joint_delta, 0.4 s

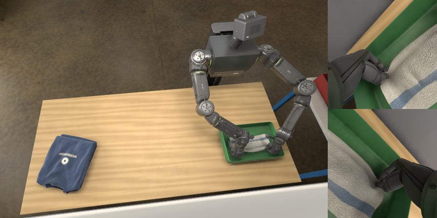R joints 69 3 -93 58 55 -65 63, 577 36 29, -29 0 -96, 96 1 -29, 3, tips 13 27 105, 18 41 105, 4 43 107, -11 38 102, -23 39 92. L joints 84 42 -118 77 76 -43 46, 578 262 31, -29 -1 -96, -96 0 29, 0, tips 13 -27 104, 18 -40 105, 3 -39 104, -11 -38 102, -23 -40 92. Torso joints 761. Base. Camera 833 -502 1320, -44 5 -90, 10 100 1

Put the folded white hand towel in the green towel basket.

R507506500519494490511497t505539477i497478487m500486491r500500500l500501500 L510509498520481496518500t504463480i496521487m502511494r500500500l500499500 B500500500
